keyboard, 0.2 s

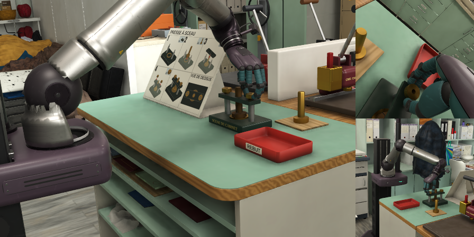R 191 275 1208, 0 100 0, 52 0 -86, 25, tips 15 25 124, 24 64 125, 6 66 125, -10 40 66, -21 39 59. Camera 382, -2 27 96, 100 7 0

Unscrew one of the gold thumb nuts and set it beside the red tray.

> r1 q23 x18 thumb 2 18 -6 index -1 -8 -2 middle 0 -9 -3 ring 0 0 -3 little 0 1 -2
